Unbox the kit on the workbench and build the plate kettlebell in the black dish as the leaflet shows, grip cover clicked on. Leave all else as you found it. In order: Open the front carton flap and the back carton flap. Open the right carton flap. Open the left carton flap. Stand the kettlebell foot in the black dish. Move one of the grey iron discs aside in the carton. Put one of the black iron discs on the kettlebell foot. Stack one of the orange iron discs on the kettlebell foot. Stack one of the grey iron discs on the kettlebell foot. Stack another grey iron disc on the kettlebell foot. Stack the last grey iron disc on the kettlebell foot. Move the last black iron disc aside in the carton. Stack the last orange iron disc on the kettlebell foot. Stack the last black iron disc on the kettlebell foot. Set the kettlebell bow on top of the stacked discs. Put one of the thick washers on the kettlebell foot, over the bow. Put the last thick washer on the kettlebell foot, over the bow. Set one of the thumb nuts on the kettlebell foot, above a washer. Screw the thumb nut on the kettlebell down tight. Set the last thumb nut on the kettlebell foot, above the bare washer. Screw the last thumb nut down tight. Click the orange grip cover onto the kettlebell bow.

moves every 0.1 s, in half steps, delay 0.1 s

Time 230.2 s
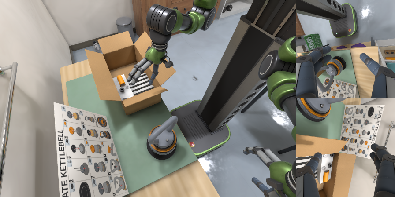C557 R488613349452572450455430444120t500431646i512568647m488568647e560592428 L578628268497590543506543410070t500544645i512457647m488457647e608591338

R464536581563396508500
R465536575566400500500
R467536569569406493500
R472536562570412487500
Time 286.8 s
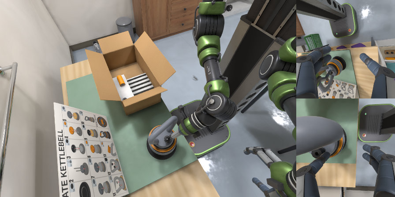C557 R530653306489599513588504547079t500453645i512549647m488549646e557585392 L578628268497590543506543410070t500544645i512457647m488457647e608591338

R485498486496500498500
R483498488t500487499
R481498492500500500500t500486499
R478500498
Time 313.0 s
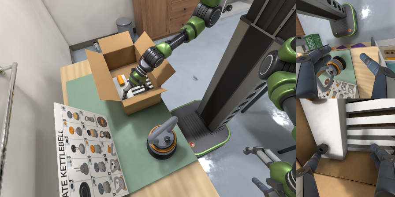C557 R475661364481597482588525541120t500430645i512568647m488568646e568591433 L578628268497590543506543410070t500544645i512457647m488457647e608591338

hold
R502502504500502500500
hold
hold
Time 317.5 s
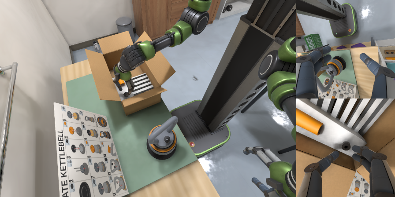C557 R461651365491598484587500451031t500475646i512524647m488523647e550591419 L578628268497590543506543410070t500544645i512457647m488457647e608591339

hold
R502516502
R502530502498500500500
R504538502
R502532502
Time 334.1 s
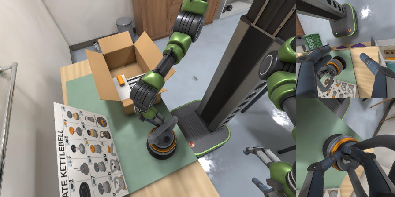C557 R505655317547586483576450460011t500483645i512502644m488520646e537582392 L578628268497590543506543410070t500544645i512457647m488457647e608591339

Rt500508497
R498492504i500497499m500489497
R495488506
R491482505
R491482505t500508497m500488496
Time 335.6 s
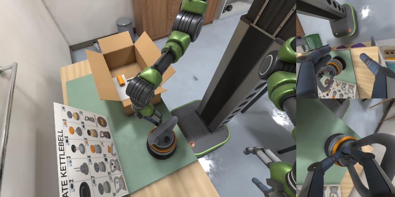C557 R502649318547586483577450460010t500484644i512501644m488520646e536583393 L578628268497590543506543410070t500544645i512457647m488457647e608591339

R467416525488518499500
R471422529480526498500
R477434532474534495500
R483444534472538495500
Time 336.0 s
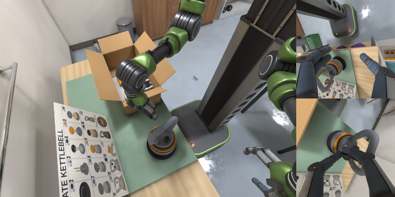C557 R496636321546585474573447456010t500484644i512501644m488520646e536584397 L578628268497590543506543410070t500544645i512457647m488457647e608591339

R485454535473540493500
R487460535475540491500t500510497m500486496
R484468537475542488500
R484474539477542486500
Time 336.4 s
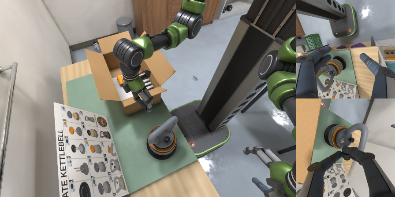C557 R493627326540578452561438450009t500484645i512501644m488520646e540588406 L578628268497590543506543410070t500544645i512457647m488457647e608591339

R484480541480542482500
R484484543482540478500
R484488543484540476500
R484492545484540474500
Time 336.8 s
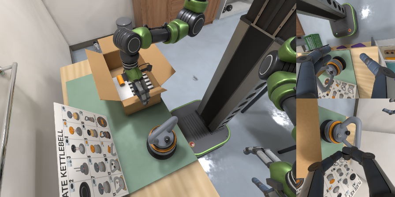C557 R490623332533568434542427446009t500484645i512501644m488520647e544590414 L578628268497590543506543410070t500544645i512457647m488457647e608591339

R484494545486540475500
R484496545487540473500
R482498544487538473500
R482502544487538473500
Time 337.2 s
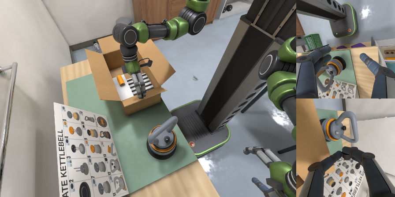C557 R487622338526558422518418445009t500484645i512501644m488520647e547591419 L578628268497590543506543410070t500544645i512457647m488457647e608591339

R482504544487538473500
R482508544489538471500m500485495
R482508544489538471500
R480510542489538471500
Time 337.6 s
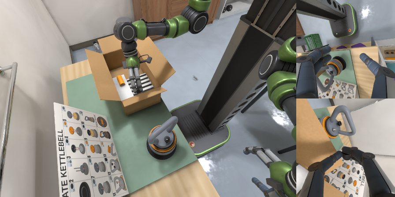C557 R483623345516548414493413450009t500484645i512501644m488520647e550591422 L578628268497590543506543410070t500544645i512457647m488457647e608591339

R480512542489538469500
R480514542489536469500
R482516542489536467500
R482520540489534467500
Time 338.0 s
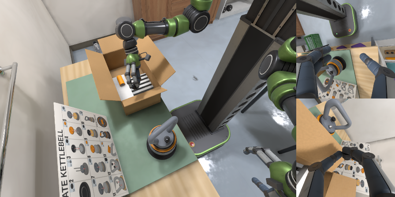C557 R479624352505541409468414460009t500484645i512501644m488520647e552592424 L578628268497590543506543410070t500544645i512457647m488457647e608591339

R482522538489534465500
R482526536491534465500
R482528536491532465500
R485528535492532463500
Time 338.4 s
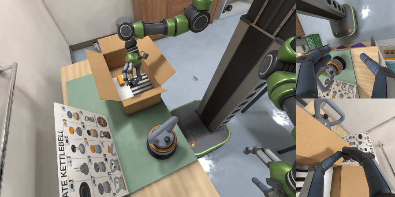C557 R476628358494536407445421473009t500484645i512501644m488520647e553592425 L578628268497590543506543410070t500544645i512457647m488457647e608591338

R485530533490530463500
R485530531490530461500
R485532527490528461500
R488532523492528461500
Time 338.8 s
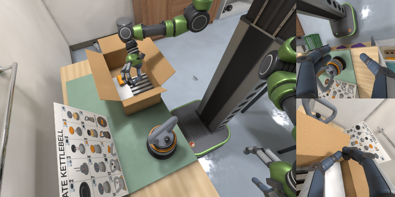C557 R473633364485533407426434489009t500484645i512501644m488520647e553592426 L578628268497590543506543410070t500544645i512457647m488457647e608591338

R488534519492526459500
R490534517492526459500
R490534517492526459500
R490538515492524459500
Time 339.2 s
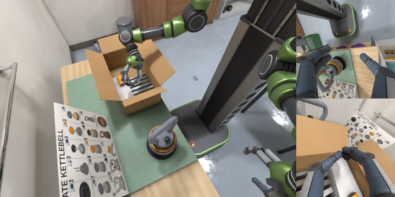C557 R470638367478533408412452504009t500484645i512501644m488520647e550592426 L578628268497590543506543410070t500544645i512457647m488457647e608591338

R493546509493520465500
R494556503495516471500
R494560495
R497556494499506492500
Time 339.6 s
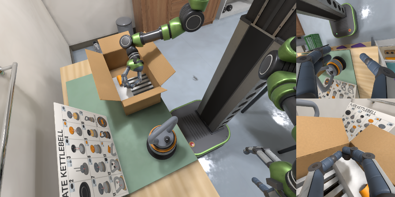C557 R469646369474534410406472517009t500484645i512501644m488520647e547591426 L578628268497590543506543410070t500544645i512457647m488457647e608591338

R499540494
Rt500509497i500499500m500485494
hold
hold
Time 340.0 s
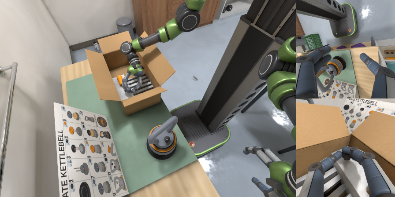C557 R468654368473534410405475519009t500484645i512501644m488520647e543591426 L577628268497590543506543410070t500544645i512457647m488457647e608591339

hold
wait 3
R502498498
hold
hold
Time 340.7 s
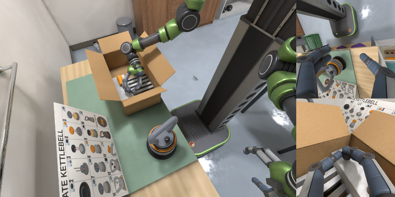C557 R468654367473534410405475519010t500484645i512501645m488520646e543591426 L578628268497590543506543410070t500544645i512457647m488457647e608591339

hold
hold
R498510498
R495520493
R493528489
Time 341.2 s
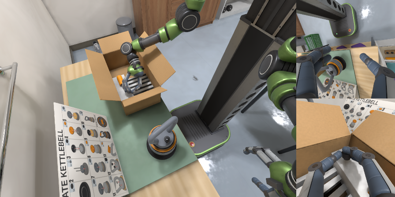C557 R468654367473534410405475519010t500484645i512501645m488520646e543591426 L578628268497590543506543410070t500544645i512457647m488457647e608591339

R491528487
R495520491
hold
R502504500
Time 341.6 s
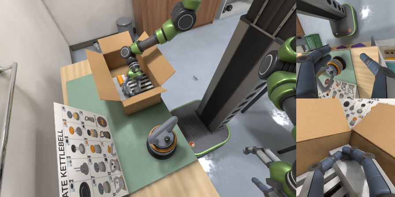C557 R466659365473534410405475519010t500484645i512501645m488520646e538590425 L577628268497590543506543410070t500544645i512457647m488457647e608591339

hold
hold
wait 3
R502500500
hold
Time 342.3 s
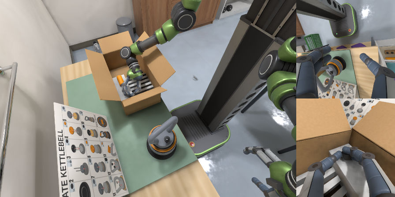C557 R466659365473534410405475519010t500484645i512501645m488520646e537589425 L578628268497590543506543410070t500544645i512457647m488457647e608591339

hold
R502500500
R502502500
hold
R500502502
hold
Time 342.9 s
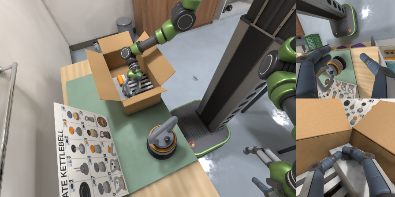C557 R466660365473534410405475519010t500484645i512501645m488520646e537589425 L578628268497590543506543410070t500544645i512457647m488457647e608591339

hold
R502502500
hold
hold
hold
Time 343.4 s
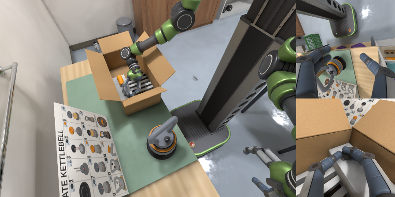C557 R466660365473534410405475519009t500484645i512501645m488520646e537589425 L578628268497590543506543410070t500544645i512457647m488457647e608591339

Rt500505498m500492497
Rt500499500i500499500m500499500
Rt500498500i500502500m500501500
Rt500497500i500503500m500502500
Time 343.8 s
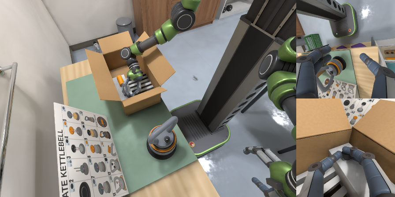C557 R466660365473534410405475519011t500483645i512501645m488521646e537589425 L578628268497590543506543410070t500544645i512457647m488457647e608591339

Rt500497500i500505500m500503500
Rt500493500i500515501m500508500
Rt500487500i500532501m500516499
Rt500487500i500529501m500513500
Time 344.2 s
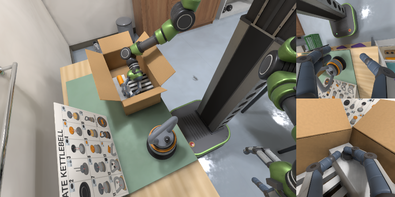C557 R466660365473534410405475519019t500479645i512506645m488525647e537589425 L578628268497590543506543410070t500544645i512457647m488457647e608591339

Rt500488500i500516501m500505500
Rt500490501i500504501m500497501
Rt500491501m500495500
Rm500496500
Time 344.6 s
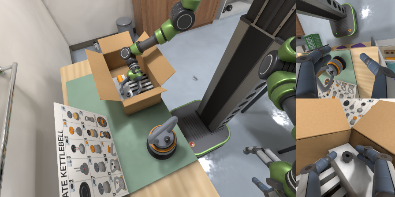C557 R466660365473534410405475519047t500469645i512532646m488535647e536589425 L578628268497590543506543410070t500544645i512457647m488457647e608591339

R504502500t500492501
hold
R504500500
Rt500493501
R504500500
Rt500495501
R502500500
R502498500t500496501
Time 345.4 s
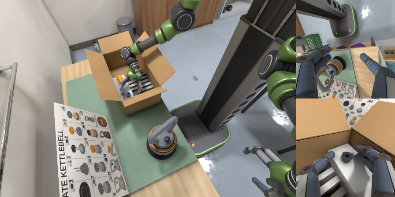C557 R466659365473534410405475519049t500465646i512531647m488531647e536589425 L578628268497590543506543410070t500544645i512457647m488457647e608591339

Rt500497501
R502500500500500500500t500498501
Rt500499500
R502500500t500500499
Rt500501500
Rt500501500
R502496502t500503500i500496500m500496500
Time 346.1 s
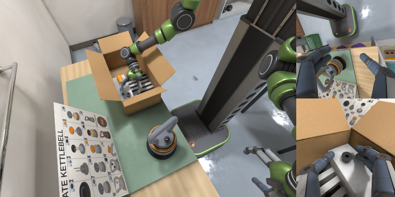C557 R466659365473534410405476519050t500464646i512531647m488531647e536589425 L578628268497590543506543410070t500544645i512457647m488457647e608591339

R503476508t500505500i500495500m500495500
R505456513502498504500t500506500
R506444517503496514500t500506500
R508450517507492527500t500504499i500497500m500497500
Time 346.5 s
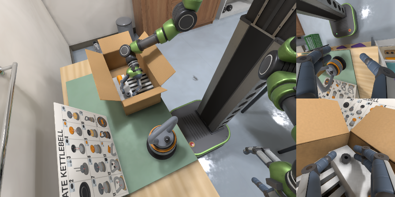C557 R466655366473535410405475519040t500470646i512527647m488527647e539590425 L577628268497590543506543410070t500544645i512457647m488457647e608591339

R509462513508488539500t500507498i500494499m500494499
R507474511512486545500t500501500i500501500m500499500
R507484509511484547500i500502500m500501500
R505486509511484547500
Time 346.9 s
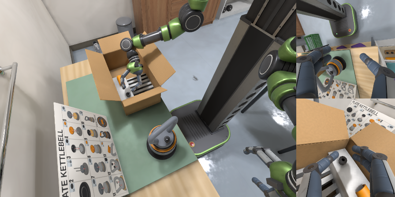C557 R467649368472533410412455511032t500474645i512524646m488524646e547591426 L578628268497590543506543410070t500544645i512457647m488457647e608591339

R505488509511484547500m500502500
R505486509511486547500
R505488507514484546500
R505488507514484546500
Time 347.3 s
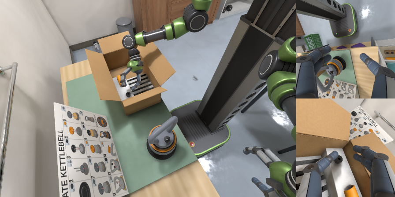C557 R468647370471532410426432500035t500473646i512526646m488526646e552592426 L578628268497590543506543410070t500544645i512457647m488457647e608591338

R505488507516480544500
R503488506516478544500
R504490504518476542500
R504490502518476540500
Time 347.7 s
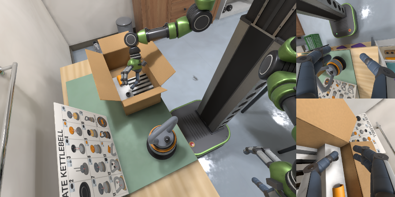C557 R468646371473533409446417486036t500473646i512526646m488526646e557592427 L578628268497590543506543410070t500544645i512457647m488457647e608591338

R504490502520474538500
R504490502520474538500
R504492502520472538500
R504492502520472538500
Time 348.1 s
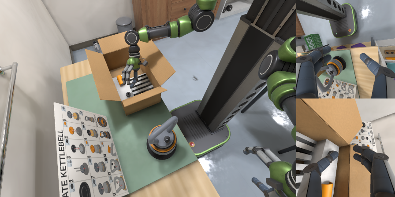C557 R469644371479538410469410470036t500473646i512526646m488526646e559592427 L578628268497590543506543410070t500544645i512457647m488457647e608591338

R502492502521472536500
R502492502523472536500
R502492500523472536500
R502494498523470534500
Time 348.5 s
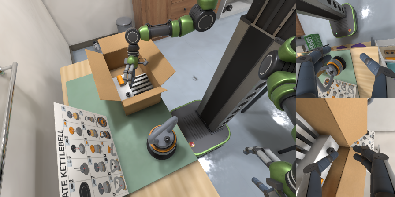C557 R469644371485545412494410456036t500473646i512526646m488526646e560592427 L578628268497590543506543410070t500544645i512457647m488457647e608591338

R500494498523470532500
R500496498523468532500
R498498498523468530500
R498500496525466531500
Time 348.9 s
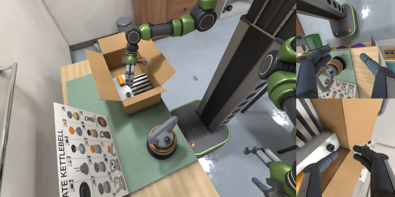C557 R469643371491554416519418446036t500473646i512526646m488526646e561592427 L578628268497590543506543410070t500544645i512457647m488457647e608591338

R496500496525466529500
R496502496525466529500
R496502496526466527500
R498502496526466527500
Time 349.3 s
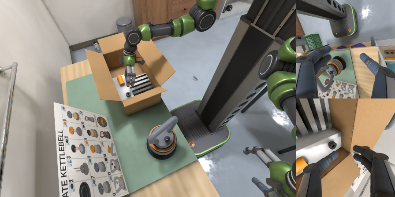C557 R468644370497564423542431441036t500473646i512526646m488526646e560592427 L578628268497590543506543410070t500544645i512457647m488457647e608591338

R498502496526466527500
R499502494526466527500
R497504494528464527500
R497504494528464525500
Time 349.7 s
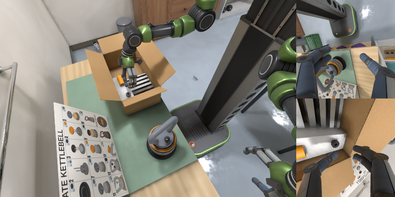C557 R468645369501575433563448442036t500473646i512526646m488526646e559592427 L578628268497590543506543410070t500544645i512457647m488457647e608591338

R497506494528464525500
R497508492528464523500
R497510492528464521500
R495512491530464521500
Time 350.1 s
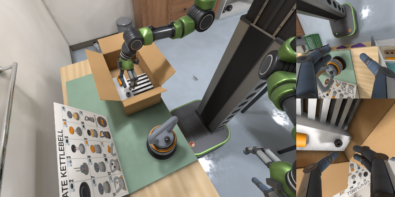C557 R467646368503585447580466451036t500473646i512526646m488526646e558592426 L578628268497590543506543410070t500544645i512457647m488457647e608591338

R495512491530464519500
R495514491530464519500
R495514491530464519500
R495514491530464519500
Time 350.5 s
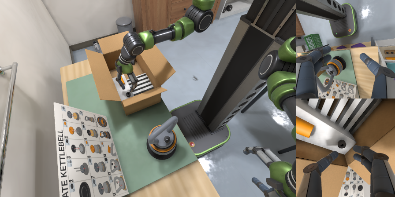C557 R466649367502593463592483464036t500473646i512526646m488526646e556592425 L578628268497590543506543410070t500544645i512457647m488457647e608591338

R495512489528466519500
R495510491527468517500
R499508494519478512500
hold
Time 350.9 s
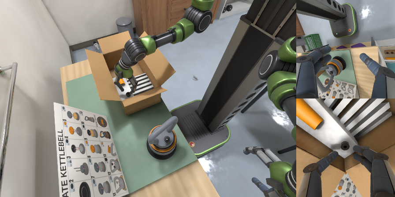C557 R465651366499598478598497481036t500473646i512526646m488526646e554592423 L578628268497590543506543410070t500544645i512457647m488457647e608591339

hold
hold
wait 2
R502520502
R500538502500498500500
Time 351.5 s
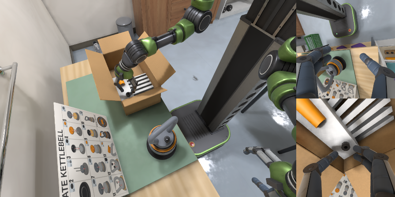C557 R465651366497598481599500484036t500473646i512526646m488526646e554592423 L578628268497590543506543410070t500544645i512457647m488457647e608591339

R500546502
R500538502
hold
R502510502
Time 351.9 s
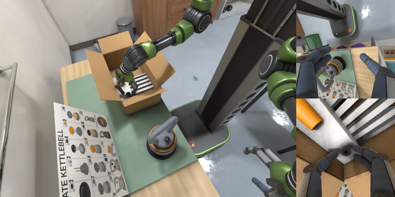C557 R464658366498598481599499485036t500473646i512526646m488526646e553592423 L578628268497590543506543410070t500544645i512457647m488457647e608591339

hold
hold
hold
Rt500505500i500495500m500495500
hold
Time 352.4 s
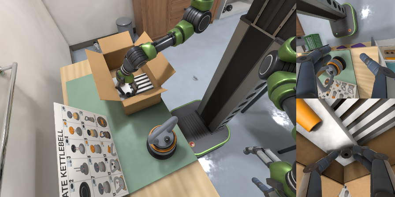C557 R464659366497598481599500485036t500473646i512526646m488526646e553592423 L578628268497590543506543410070t500544645i512457647m488457647e608591339

Rt500506500
Rt500506500i500495500m500495500
Rt500505500m500495500
Rt500506500i500496500m500495500
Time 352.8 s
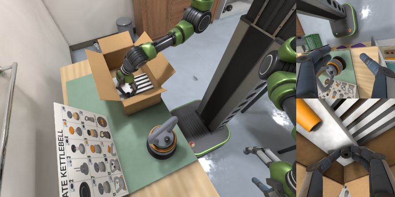C557 R464659366497598481599500485024t500480646i512521646m488521646e553592423 L578628268497590543506543410070t500544645i512457647m488457647e608591339

Rt500502499i500499500m500499500
Rt500506497i500496498m500496498
Rt500511495i500492497m500492497
Rt500513495i500490497m500490497
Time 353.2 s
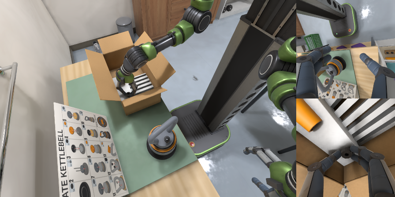C557 R464659366498598481599500485019t500482645i512519646m488519646e553592423 L578628268497590543506543410070t500544645i512457647m488457647e608591339

Rm500490497
hold
Rt500511496i500490497
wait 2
R502490502
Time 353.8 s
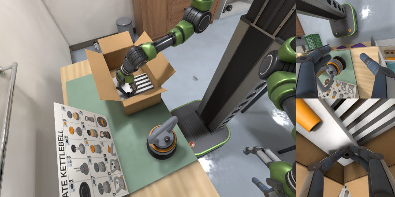C557 R464659366497598481599500485018t500483645i512518646m488519646e553592423 L578628268497590543506543410070t500544645i512457647m488457647e608591339

R502478502
R504462502
R510448501
R521426494502502500500
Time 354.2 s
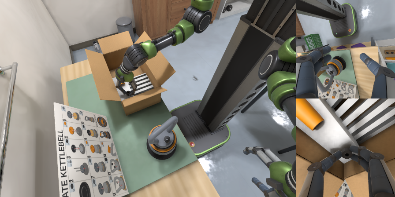C557 R465655366497598481599500485018t500483645i512518646m488519646e554592423 L578628268497590543506543410070t500544645i512457647m488457647e608591339

R532408485504504500500
R546398466510508499500
R557398447515510495500
R567402430518510496500
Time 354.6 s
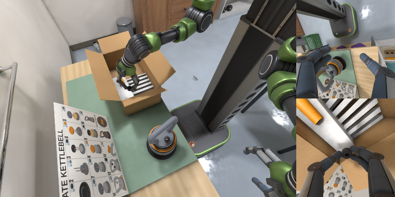C557 R470641363497599484598500482018t500483645i512518646m488519646e555592424 L578628268497590543506543410070t500544645i512457647m488457647e608591339

R570408420521508494500
R571422414518494496500
R567438412513478495500
R556460421504464496500
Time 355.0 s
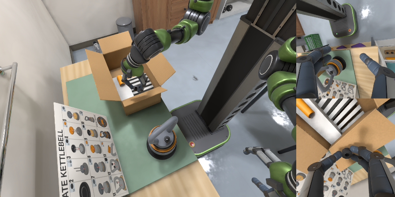C557 R481627350498600495598501481018t500483645i512518646m488519646e551591417 L578628268497590543506543410070t500544645i512457647m488457647e608591338

R545478432498456498500
R534492445496454498500
R529498451494452497500
R525500454492452497500
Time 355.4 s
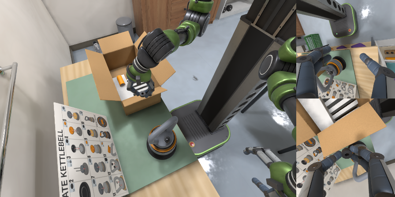C557 R488623339501600496600499504018t500483645i512518646m488519646e550590413 L578628268497590543506543410070t500544645i512457647m488457647e608591339

R525502454492452499500
R523502454490452499500
R525504454492452499500
R525502454490452499500
